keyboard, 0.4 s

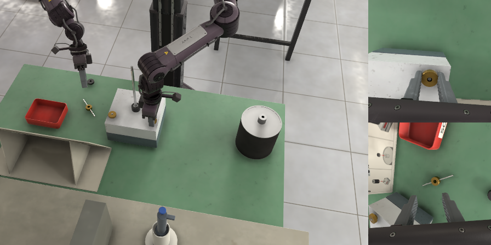R -361 1150 1050, 10 86 -49, -21 50 84, 44. L -73 1127 852, 0 100 0, -19 0 -98, 27. Base. Camera 2025, 3 80 60, 100 -4 0

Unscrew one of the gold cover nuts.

L> q48 x11
